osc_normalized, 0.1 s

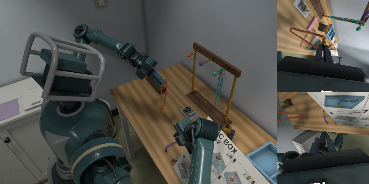R 348 -219 1015, -3 55 -83, 6 -83 -56, 24. L 432 45 1074, 43 -66 -61, 33 -51 79, 6. Base. Camera 60 -622 1690, 27 71 -65, 89 -44 -11

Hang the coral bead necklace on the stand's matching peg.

[-0.028, -0.095, -0.012, -0.053, -0.012, 0.010, 0.56, 0.074, 0.025, 0.058, 0.030, 0.033, 0.165, 1.00, 0.000, 0.000, 0.000]
